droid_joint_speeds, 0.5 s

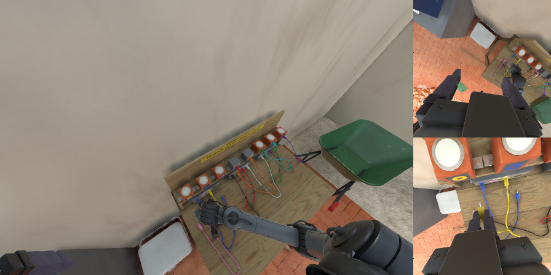R joints -8 20 -35 119 -6 -89 48, 346 -112 178, 27 -2 -96, -5 -100 1, 12. L joints 162 43 -120 129 -77 53 -169, 321 210 652, 0 0 -100, 38 -92 0, 94. Torso joints 629. Base. Camera 221 -44 955, 50 -36 -79, -58 -81 0

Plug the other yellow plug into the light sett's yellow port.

[0.22, -0.17, -0.02, -0.26, -0.02, -0.02, -0.04, 0.99, 0.00, 0.00, 0.00, 0.00, 0.00, 0.00, 0.01, 0.00, 0.000, 0.000, 0.000, 0.000]
